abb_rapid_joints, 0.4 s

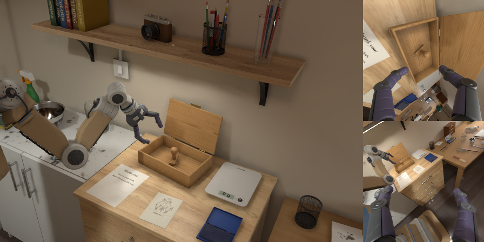R joints 91 34 -48 138 -74 -6 -114, 335 -22 372, 35 76 -54, 74 -58 -35, 126, tips 0 -74 146, 0 74 147. L joints 30 17 61 113 -30 -108 -149, 325 665 179, 35 45 -82, 23 81 54, 66, tips 0 41 146, 0 -41 147. Torso joints 527. Camera 935 -263 889, -40 76 -51, 88 48 3
T_ROB_R: MoveAbsJ [91.4,33.5,-48.4,138.4,-74.1,-5.8,-113.8], vmax, fine, tool0;
T_ROB_R: g_MoveTo 126.1;
T_ROB_R: Set_thumb [0.0,-74.4,146.1];
T_ROB_R: Set_index [0.0,73.6,146.7];
T_ROB_L: MoveAbsJ [29.6,16.6,60.8,112.6,-30.5,-108.5,-149.1], vmax, fine, tool0;
T_ROB_L: g_MoveTo 65.5;
T_ROB_L: Set_thumb [0.0,41.4,146.2];
T_ROB_L: Set_index [0.0,-40.7,146.8];
Set_torso [527.1];

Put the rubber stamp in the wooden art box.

Stop;
